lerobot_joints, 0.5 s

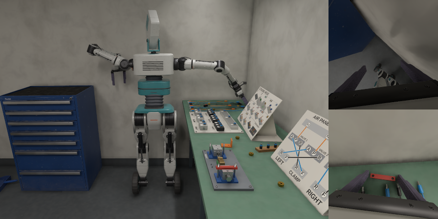R joints 99 99 -137 64 -116 47 92, 160 -870 18, -13 -56 -82, -97 23 0, 106. L joints -12 115 9 123 -71 74 -95, 345 370 208, 0 0 -100, 77 -64 0, 128. Torso joints 393. Base. Camera -1881 -120 602, 96 2 -29, 1 -100 -2
{"right_j1.pos": 98.7, "right_j2.pos": 99.1, "right_j3.pos": -137.5, "right_j4.pos": 63.6, "right_j5.pos": -116.0, "right_j6.pos": 46.6, "right_j7.pos": 91.6, "right_grip.pos": 83, "left_j1.pos": -11.6, "left_j2.pos": 114.8, "left_j3.pos": 9.0, "left_j4.pos": 123.1, "left_j5.pos": -71.1, "left_j6.pos": 73.9, "left_j7.pos": -95.0, "left_grip.pos": 100, "t1.pos": 392.5, "forward.pos": 0.0, "left.pos": 0.0, "turn_left.pos": 0.0}

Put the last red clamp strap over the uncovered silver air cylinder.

{"right_j1.pos": 98.7, "right_j2.pos": 101.0, "right_j3.pos": -133.5, "right_j4.pos": 65.5, "right_j5.pos": -118.2, "right_j6.pos": 49.5, "right_j7.pos": 90.5, "right_grip.pos": 63, "left_j1.pos": -11.7, "left_j2.pos": 114.2, "left_j3.pos": 9.3, "left_j4.pos": 123.1, "left_j5.pos": -71.5, "left_j6.pos": 74.5, "left_j7.pos": -99.4, "left_grip.pos": 100, "t1.pos": 392.5, "forward.pos": -0.2, "left.pos": 0.0, "turn_left.pos": 0.0}
